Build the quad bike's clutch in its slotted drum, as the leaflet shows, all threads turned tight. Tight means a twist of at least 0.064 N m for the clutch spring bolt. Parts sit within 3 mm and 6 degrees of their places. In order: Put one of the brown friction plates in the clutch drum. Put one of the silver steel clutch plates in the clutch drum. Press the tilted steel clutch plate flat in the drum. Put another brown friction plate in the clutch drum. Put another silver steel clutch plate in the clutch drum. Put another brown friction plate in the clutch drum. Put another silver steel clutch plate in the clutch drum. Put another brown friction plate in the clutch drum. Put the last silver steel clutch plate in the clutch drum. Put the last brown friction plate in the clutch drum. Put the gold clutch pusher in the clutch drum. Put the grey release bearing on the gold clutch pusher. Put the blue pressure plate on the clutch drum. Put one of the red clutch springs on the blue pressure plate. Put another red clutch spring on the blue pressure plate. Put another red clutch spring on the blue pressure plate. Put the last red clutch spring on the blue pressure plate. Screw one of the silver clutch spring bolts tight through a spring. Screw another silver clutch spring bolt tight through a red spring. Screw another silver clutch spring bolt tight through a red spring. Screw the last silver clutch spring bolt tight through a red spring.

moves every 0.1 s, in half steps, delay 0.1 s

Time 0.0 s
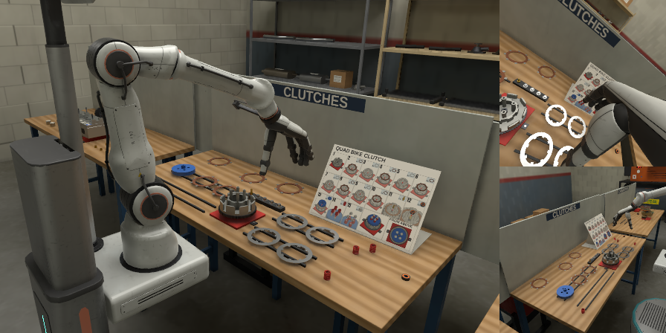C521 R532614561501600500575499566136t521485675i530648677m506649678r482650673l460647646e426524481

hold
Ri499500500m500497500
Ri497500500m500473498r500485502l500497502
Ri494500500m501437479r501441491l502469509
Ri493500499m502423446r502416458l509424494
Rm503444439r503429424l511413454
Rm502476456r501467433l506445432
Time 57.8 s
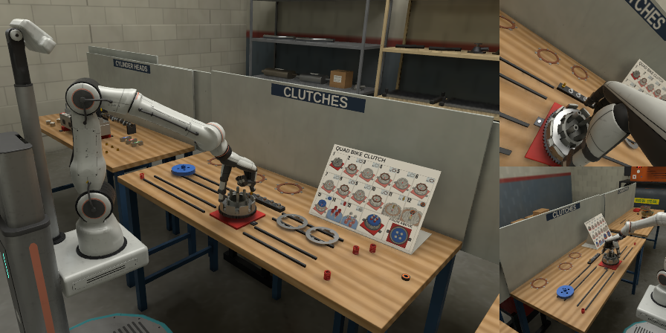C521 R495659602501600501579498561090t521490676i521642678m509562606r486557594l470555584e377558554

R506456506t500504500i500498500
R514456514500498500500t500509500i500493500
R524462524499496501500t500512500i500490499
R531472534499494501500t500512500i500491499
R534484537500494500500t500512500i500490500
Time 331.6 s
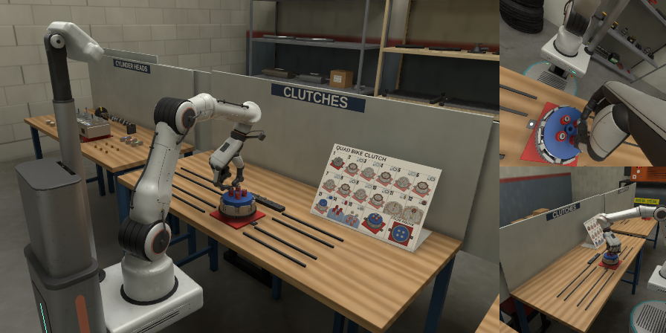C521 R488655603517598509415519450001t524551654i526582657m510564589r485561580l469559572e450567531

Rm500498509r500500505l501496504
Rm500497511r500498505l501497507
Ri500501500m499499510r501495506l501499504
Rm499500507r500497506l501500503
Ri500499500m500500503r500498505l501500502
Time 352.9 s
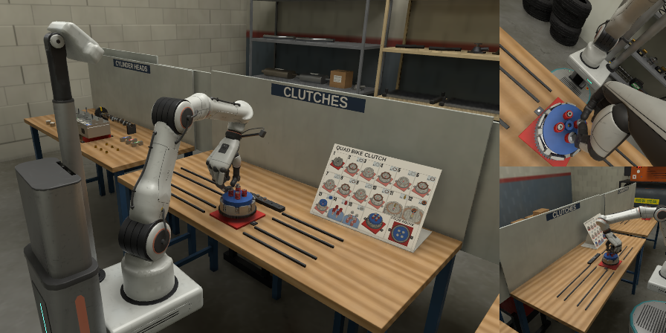C521 R487656603512598514441519421000t523552654i526581657m509562598r486557588l470557579e448567532

R500504500501516501500t503510495i502489494m499500500r499500500l500500499
R500504500t501500500i499500500m500500503r500499502l500499502
Rt501499500i500501500
Rt501498500i500502500
Rt500497500i500503500l501500500
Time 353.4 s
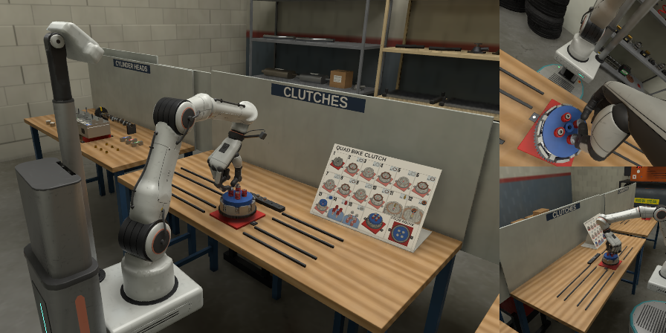C521 R487656603514598512426519435000t522552654i526581657m509562597r486557586l470557578e449567532

Rt500495500i499506500r500500501l501500500
Rt501494500i499507500m500500503r500500503l500500502
Rt502497500i499507500m500499505
Ri499502500r499500503l500500502
Rt501500501i500499500m499500503r499500503l500500502
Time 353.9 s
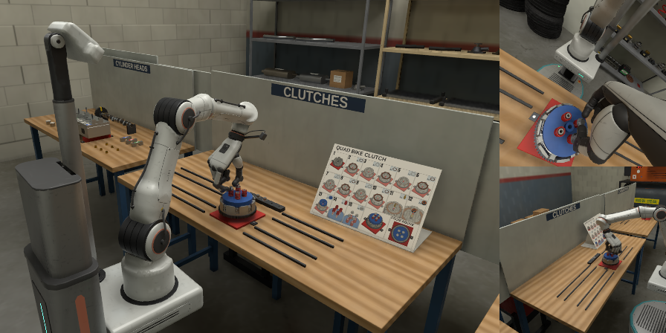C521 R487656603514598512426519435008t523546654i525589657m510562601r487556589l469556580e449567532

Rm499501503l500500502
Rr500501502l500500502
Rr500501502l501500502
Rm500500501
R500498497500498500500i500498500l501499502
R501496496500464500500t500502500i500497499m500500499l500499501
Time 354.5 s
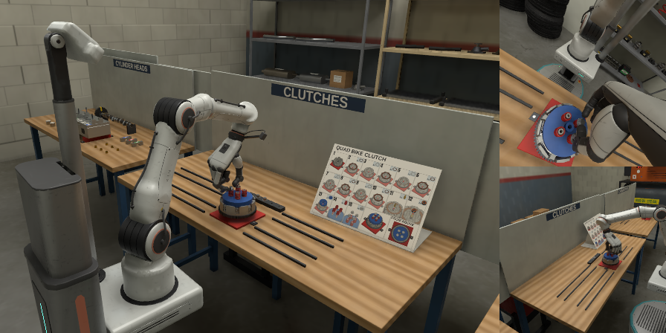C521 R487656603514598512426519435008t524546655i525589657m509562605r486557593l470556583e449567532

R501494496500422500500t501500500i500499500m500500501
R501494496500398500500m500500501
R500496494500390500500t500501500i500499500
R503500494500390500500t500504500i501495500
R503502494499390499500
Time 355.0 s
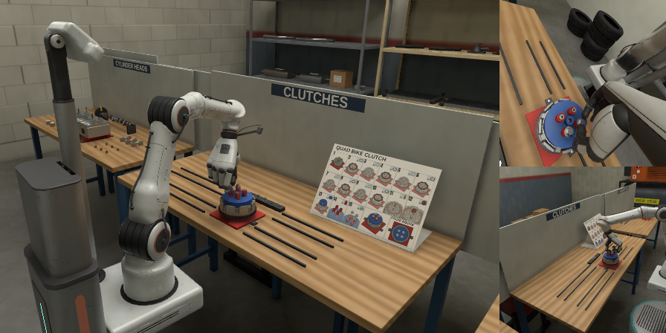C521 R487655603502598519486520403007t525546655i525588657m509561606r486557594l469555584e444565530

R503500497499416499500t500504500i501495500
R500498497499450499500t499498500i500495500
Ri500495500
R499498499501500499500i500495500
R500500500t501507497i501494496m500500499r500500499l501500499
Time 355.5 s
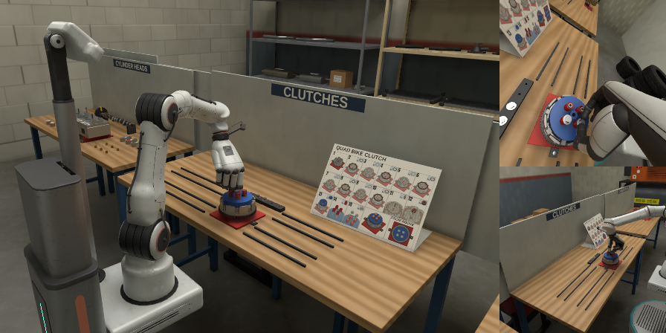C521 R487656602491598516546519413001t524548655i526580657m509561606r486557594l469555584e439562523

R500500500500498500500t502518492i503484490m500500496r500500496l501501497
R499500501500520500500t504527486i505476483m500499495l501501496
R497500500500556500500i506475483m500500495r500500496l501501496
R496502501500574500500t505526486i506473481m500500495r500500496l501501497
R496502501500574500500m500500495r500500496l501501497
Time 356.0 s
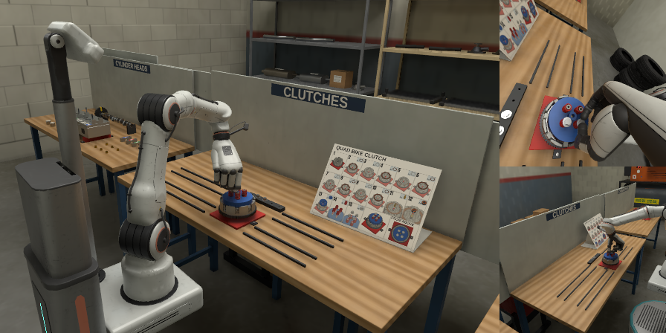C521 R487656602495598518529519406000t522551654i526580657m509561601r486557590l470557581e440563526

R497504503501558501500t507527485m500500496r500501496l500501497
R499504501500536503500t507525487i505475484m500500497r500500497
R499504501500518503500t504511495i502488494m500501500r500500499l501500500
Rt501500500i500501500m500500502r500500502l500499502
Rt501498500
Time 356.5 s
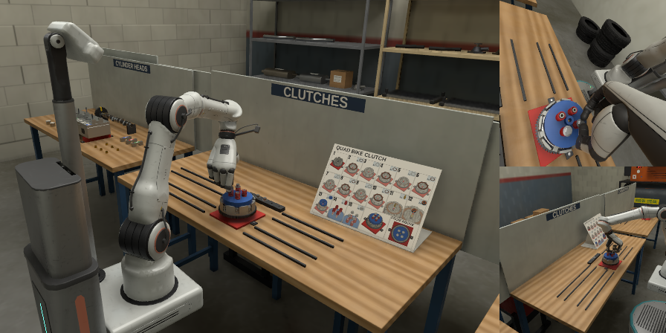C521 R487655602503598519486519403000t520551654i526580657m509561595r486557585l470558577e444565530

Rt501497500i500502500l500500501
Rt500496500i499503500
Rt500496500i499504500
Rt502497500i499507500m500500503r500500503l500500502
Ri499507501
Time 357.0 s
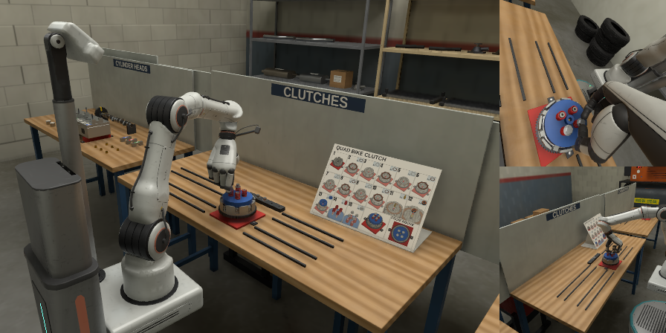C521 R487656603503598519485519403002t521548654i526583656m509561597r486557587l470557578e444566531

Rt503499501i499506501m500500503l500500502
Ri499500500m500500503r500500503l500500502
Rm500501505l500500502
Rm500500503r499500503
Ri500498500m500501503l500499502
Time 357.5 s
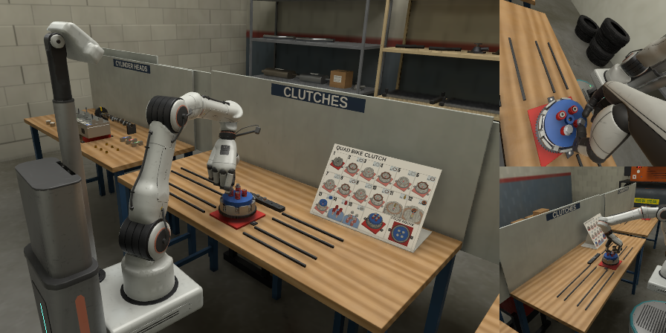C521 R487656603503598519485519403008t524545655i525589657m509561602r486557592l469557582e445566531

hold
Rr500500501l501499501
R501494496500468500500l501499501
R503488494500422500500
R504486493500394500500
R506484494501388499500
